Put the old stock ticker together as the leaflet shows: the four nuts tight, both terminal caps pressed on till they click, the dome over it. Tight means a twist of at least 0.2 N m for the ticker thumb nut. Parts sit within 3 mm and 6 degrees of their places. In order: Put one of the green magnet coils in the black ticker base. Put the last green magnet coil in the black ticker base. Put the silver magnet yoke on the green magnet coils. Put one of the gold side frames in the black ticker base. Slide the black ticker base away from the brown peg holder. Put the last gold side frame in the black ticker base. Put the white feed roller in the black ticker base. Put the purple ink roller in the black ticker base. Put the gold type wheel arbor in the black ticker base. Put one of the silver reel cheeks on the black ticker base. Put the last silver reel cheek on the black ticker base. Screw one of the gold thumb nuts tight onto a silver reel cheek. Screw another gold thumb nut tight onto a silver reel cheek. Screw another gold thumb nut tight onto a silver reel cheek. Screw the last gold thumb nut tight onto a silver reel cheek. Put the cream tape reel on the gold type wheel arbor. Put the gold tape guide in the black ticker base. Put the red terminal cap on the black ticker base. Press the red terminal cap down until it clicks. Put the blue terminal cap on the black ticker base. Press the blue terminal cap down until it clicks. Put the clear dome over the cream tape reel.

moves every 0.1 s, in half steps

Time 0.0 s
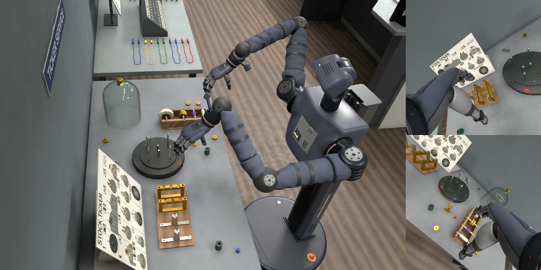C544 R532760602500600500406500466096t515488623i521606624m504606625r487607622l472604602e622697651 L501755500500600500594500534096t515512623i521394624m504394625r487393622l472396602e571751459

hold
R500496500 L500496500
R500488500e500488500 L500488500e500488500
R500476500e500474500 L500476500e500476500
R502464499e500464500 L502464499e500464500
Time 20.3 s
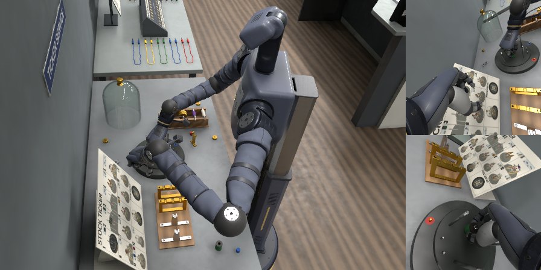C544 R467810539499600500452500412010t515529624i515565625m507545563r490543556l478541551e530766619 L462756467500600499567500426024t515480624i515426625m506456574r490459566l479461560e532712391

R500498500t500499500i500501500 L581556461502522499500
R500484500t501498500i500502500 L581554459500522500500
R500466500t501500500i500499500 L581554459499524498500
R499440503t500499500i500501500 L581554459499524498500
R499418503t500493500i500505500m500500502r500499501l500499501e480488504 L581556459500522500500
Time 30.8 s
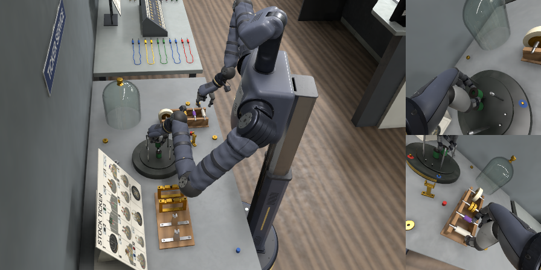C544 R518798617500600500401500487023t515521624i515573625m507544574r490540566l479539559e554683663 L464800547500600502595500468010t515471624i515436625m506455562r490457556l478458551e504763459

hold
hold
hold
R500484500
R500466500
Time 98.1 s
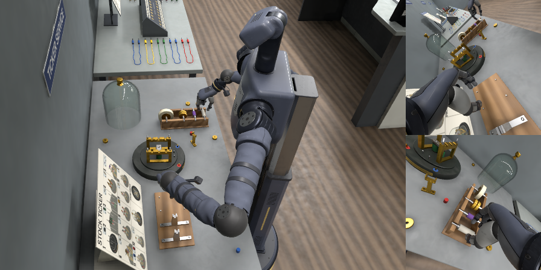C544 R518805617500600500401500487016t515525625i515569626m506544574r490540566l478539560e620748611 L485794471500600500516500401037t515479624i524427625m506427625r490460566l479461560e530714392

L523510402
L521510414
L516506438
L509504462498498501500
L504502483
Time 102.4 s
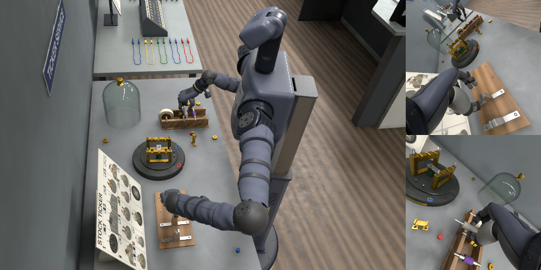C544 R492794596500600500401500485005t515533624i516560625m506545563r490543556l478542551e594768611 L490796453500600500518500402037t515479624i524427625m506427625r490460566l479461560e542704388

R437474424500502500500
R446474418t503517494
R453474415
R462474410498502501500
R471474406e427516469
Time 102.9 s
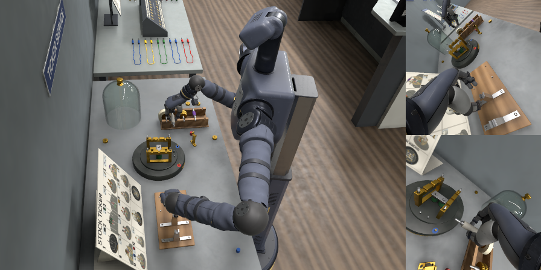C544 R479787572500600500401500487005t516533624i516560625m506545563r490543556l478542551e569779600 L490796453500600500518500402037t515479624i524427625m506427625r490460566l479461560e542704388

R478474403e424506494
R483478403500502500500e422502493
R485484403e421498491
R486494406e421492495
R490524426e452492504
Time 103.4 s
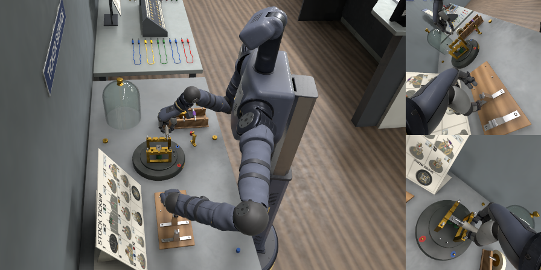C544 R474783546500600501401500488005t516533624i516560625m506545563r490543556l478542551e548779597 L490796453500600500518500402037t515479624i524427625m506427625r490460566l479461560e542704388

R493552451498502501500e494498500
R497554475
R500538494
R501520502
R500506500
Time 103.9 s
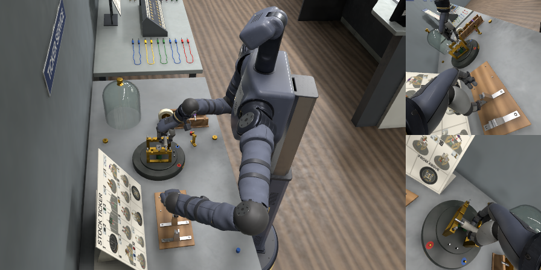C544 R473794542500600500401500489005t516533624i516560625m506545563r490543556l478542551e549779598 L490796453500600500518500402037t515479624i524427625m506427625r490460566l479461560e542704388

hold
hold
hold
R501504502
R501510502502502499500
R501512502502504499500
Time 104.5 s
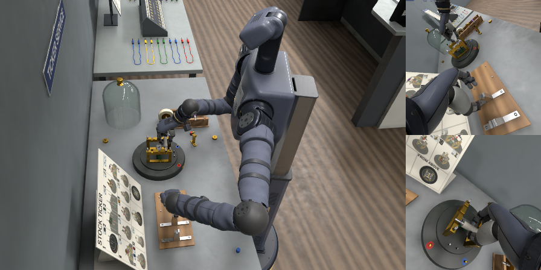C544 R473795542500600500401500489005t516533624i516560625m506545563r490543556l478542551e549779598 L490796453500600500518500402037t515479624i524427625m506427625r490460566l479461560e542704388

R503510501
R503510501
R501510502
hold
hold
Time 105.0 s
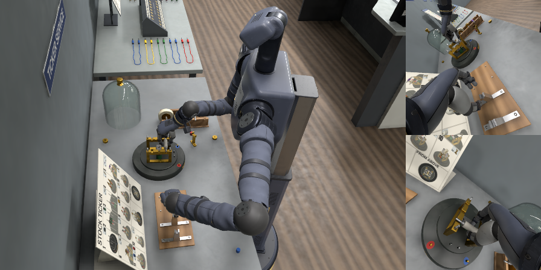C544 R474797542500600500400500491005t516533624i516560625m506545563r490543556l478542551e550779598 L490796453500600500518500402037t515479624i524427625m506427625r490460566l479461560e542704388

R500496500
R500490500
R498486501
R500486500
R500490500
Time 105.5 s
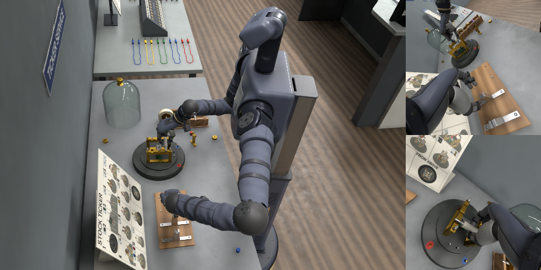C544 R474794542500600501400500491005t516533624i516560625m506545563r490543556l478542551e549779597 L490796453500600500518500402037t515479624i524427625m506427625r490460566l479461560e542704388

Rt504517494
hold
hold
R500502500
R501506502497498499500t501517494i502484494
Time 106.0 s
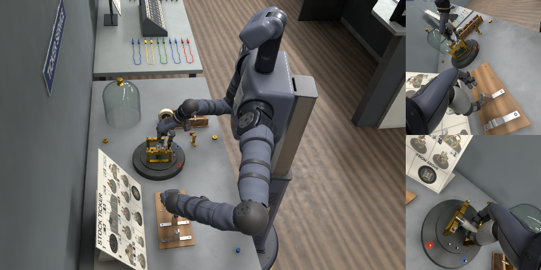C544 R473794542500600501400500491005t518533624i516560625m506545563r490543556l478542551e549779597 L490796453500600500518500402037t515479624i524427625m506427625r490460566l479461560e542704388

R501510502497496499500
R499512503
R501512502
R501510502
R500508500
